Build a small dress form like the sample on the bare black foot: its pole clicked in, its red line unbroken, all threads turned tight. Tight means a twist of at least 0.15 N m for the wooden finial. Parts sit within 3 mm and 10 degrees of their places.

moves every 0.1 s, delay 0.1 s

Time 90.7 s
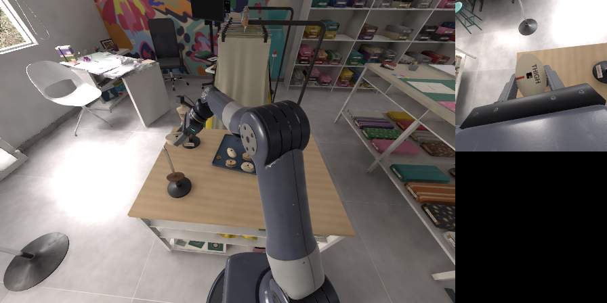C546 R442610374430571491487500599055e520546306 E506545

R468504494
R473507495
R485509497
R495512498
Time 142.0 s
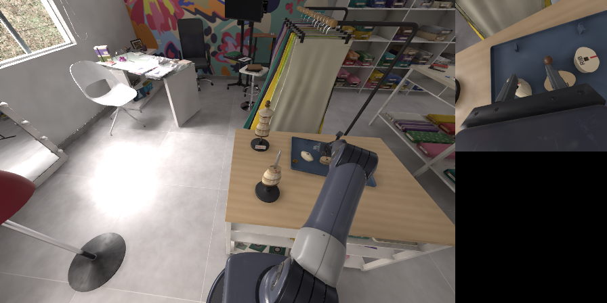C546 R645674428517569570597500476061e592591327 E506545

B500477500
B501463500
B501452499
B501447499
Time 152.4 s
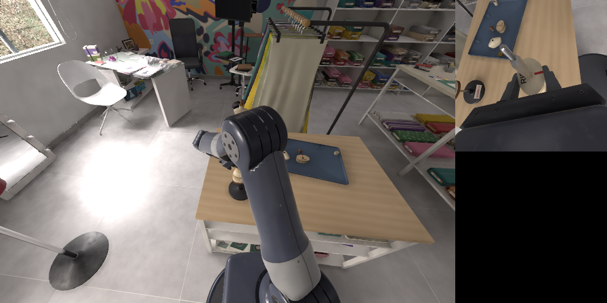C546 R521643369571570510514500401047e513549306 E506545

hold
R502501498500500500518
hold
hold
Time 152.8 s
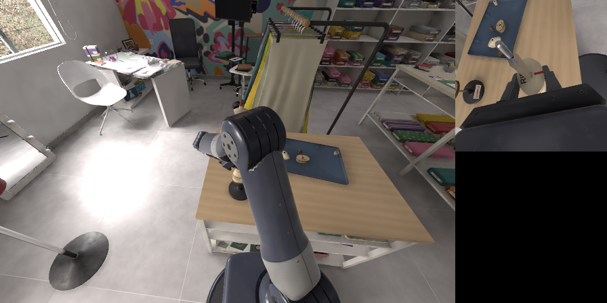C546 R521644368571569510514500401057e513549306 E506545

R501499499
R495496498
R484491497
R478482496501500501500
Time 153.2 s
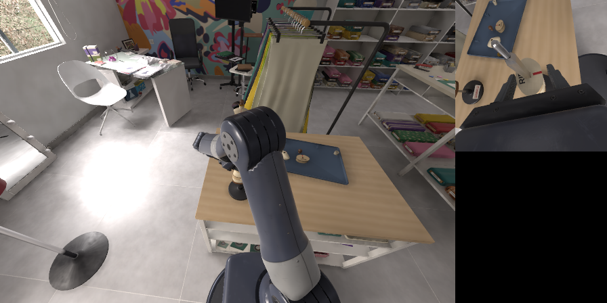C546 R518642368571569510514500401065e512549306 E506545

R480473496502500502500
R496467499505500502500
R520466503508498502500
R537468507509494502531
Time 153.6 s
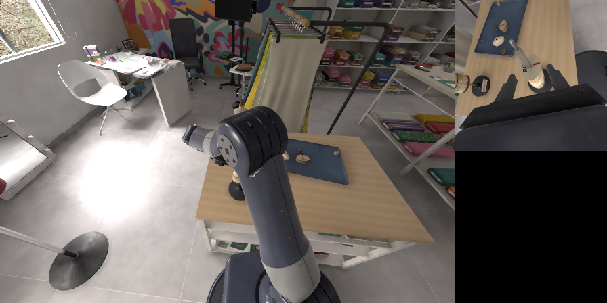C546 R515631368569570515515506401065e516543298 E506545

R544469510510490501500
R544472512510489499500
R545475514510489498500
R546478516509489498500
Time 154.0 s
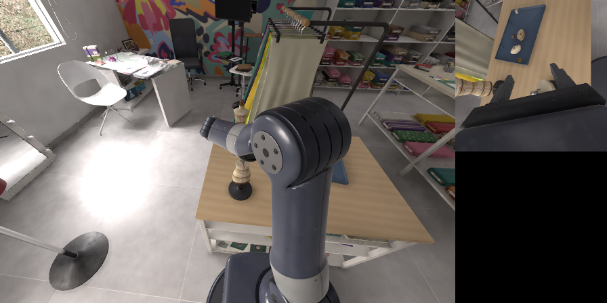C546 R536617374565566537531522407092e529534286 E506545

R547481517508491497500
R548486520507491496500
R548491522505491495500
R547497524504492494500
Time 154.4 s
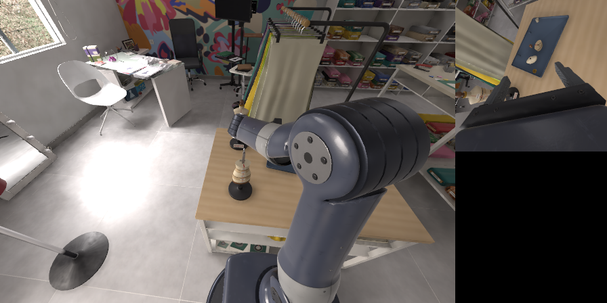C546 R554611381562559551543529414096e537531282 E506545

R545504525502492494500
R544510526500490494500
R542515527498490494500
R539521527497489495500
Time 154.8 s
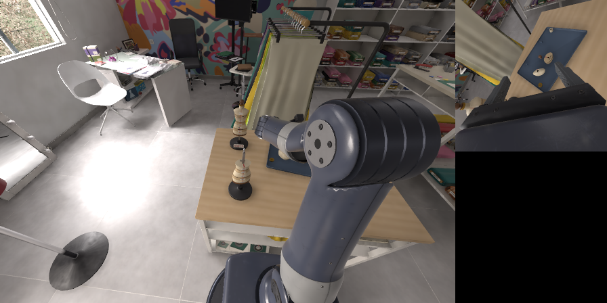C546 R576614394559553561558525422096e542534290 E506545

R538526527496488495500
R537529525495488495500
R534531524495487496500
R533534523495486497500
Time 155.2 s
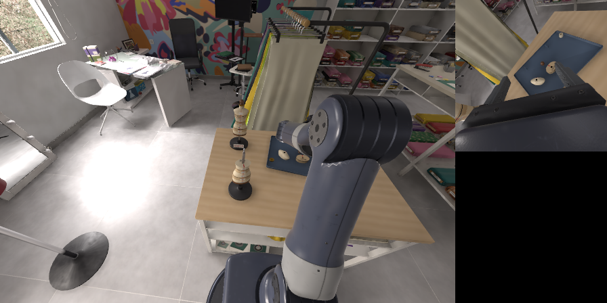C546 R590624404552553567571516432096e551540302 E506545

R532536522494486498500
R531538520494486498500
R529538519494485498500
R528539518494485499500
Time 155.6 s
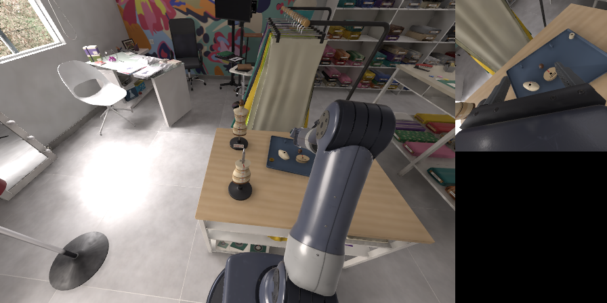C546 R604640414539558571585507448096e563551314 E506545

R526539515494485499500
R523541513495485499500
R521543512495484499500
R519546510494485499500
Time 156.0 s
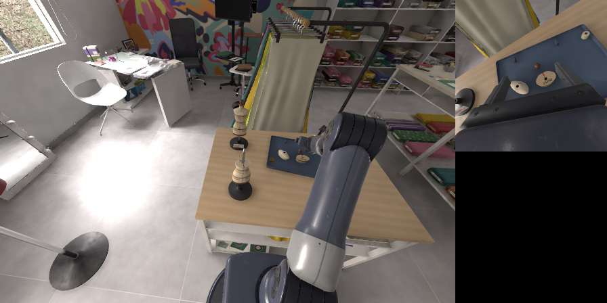C546 R614658420523564573595502468096e576565322 E506545

R515548507494487500500
R510544504496491500500
R507536501497496501500
R502523500
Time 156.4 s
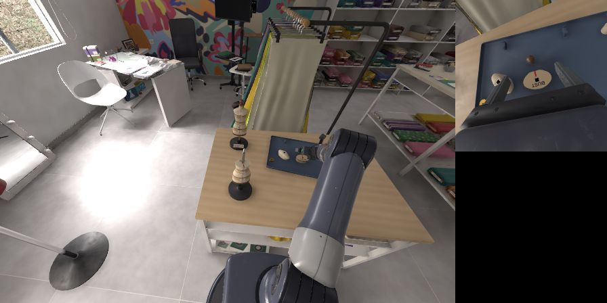C546 R620679423511569571599500485096e583581328 E506545

R501512500
R500504499500500500500
hold
hold
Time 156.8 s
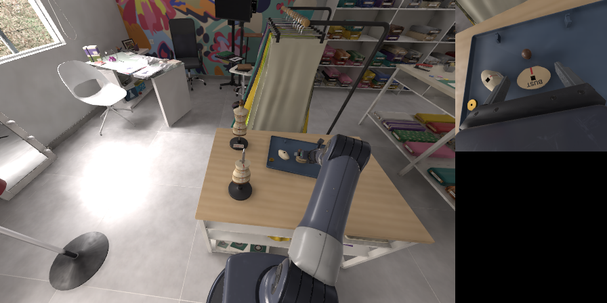C546 R621684423511570570599500485096e584584329 E506545

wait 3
R499499500
R498499500
hold
hold
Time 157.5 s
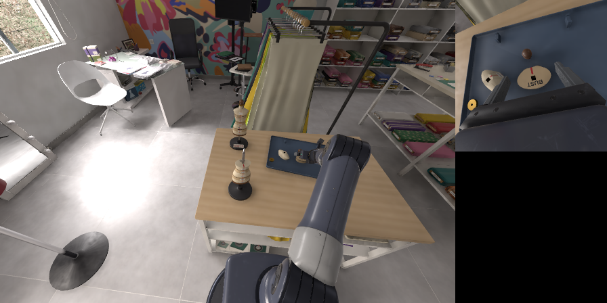C546 R620684424511570570599500485096e584584329 E506545

R500508501
R500517502
R499520501
R499516500
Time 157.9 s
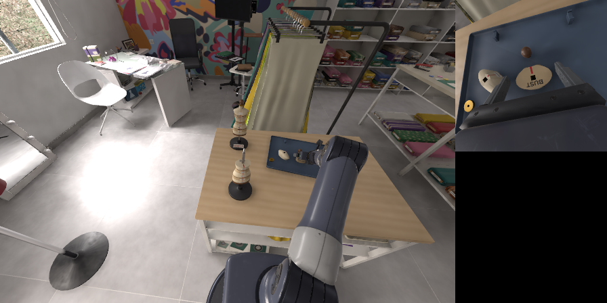C546 R620689424511570570599500485096e585588331 E506545

R500510499
R500504499
hold
hold
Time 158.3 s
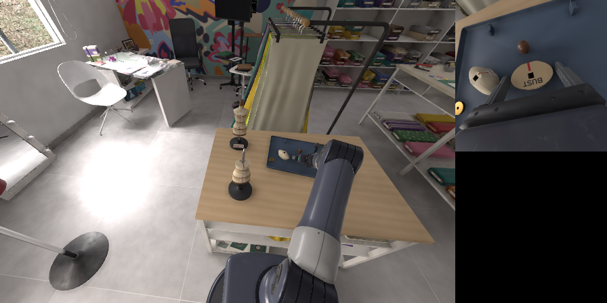C546 R620693424511570570599500485096e585591332 E506545

hold
R500499499500500500460
R500499499500500500460
R500499500500500500460
R499499500500500500460
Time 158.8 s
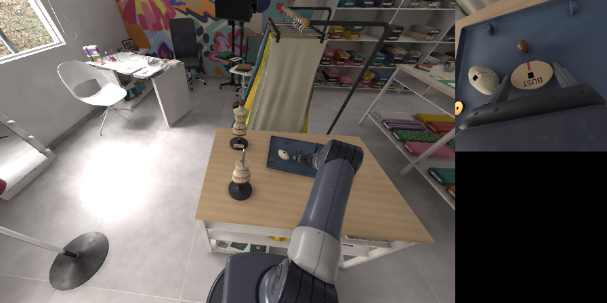C546 R620693424511570570599500485079e585591332 E506545

R499499499500500500490
R499499499500500500490
R500492499500500500490
R500479499
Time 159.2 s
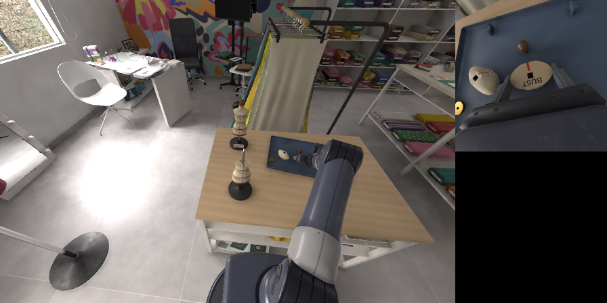C546 R620692424511571570599500485079e585590331 E506545

R496466496
R490457492501501499500
R484455488501505499500
R478457483502511499500
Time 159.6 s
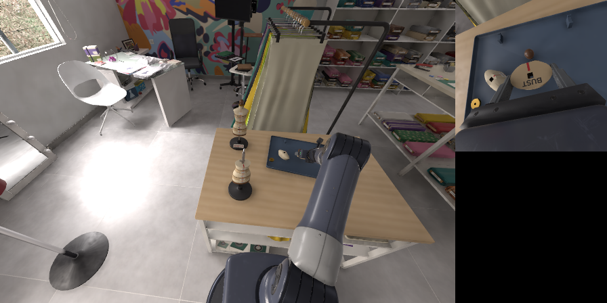C546 R616674422514570571598500481079e580575327 E506545

R475461480503515498500
R474463477502518496500
R474465476502519496500
R473465475503518496500
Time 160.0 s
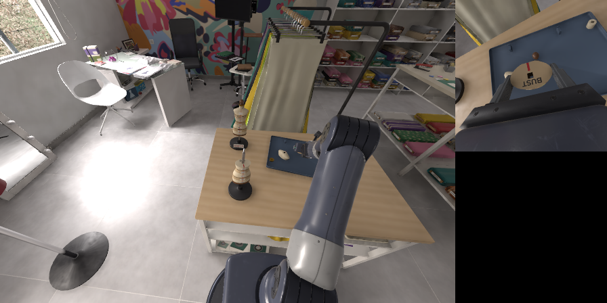C546 R605658413534566567590497457079e566557319 E506545

R471465473503518495500
R470465473502519495500
R469465473502519496500
R469465472502519497500
